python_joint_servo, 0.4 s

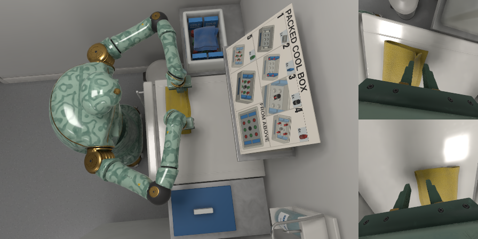R joints 133 31 -101 115 -113 97 -39, 514 -96 74, 25 1 -97, -97 -4 -25, 38. L joints 116 32 -83 113 -128 120 132, 505 105 62, 14 1 -99, 99 3 14, 22. Torso joints 157. Base. Camera 470 -306 1277, 1 21 -98, 100 -5 0
right.servo_j([2.329, 0.537, -1.760, 2.003, -1.972, 1.695, -0.682])
right.gripper.move(0.038)
left.servo_j([2.030, 0.552, -1.452, 1.965, -2.233, 2.093, 2.308])
left.gripper.move(0.022)
torso.move(0.157)
base.move(0.000, 0.000, 0.000)

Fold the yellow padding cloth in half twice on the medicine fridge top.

right.servo_j([2.330, 0.537, -1.759, 2.001, -1.971, 1.694, -0.683])
left.servo_j([1.971, 0.544, -1.467, 1.884, -2.171, 2.093, 2.244])
left.gripper.move(0.010)
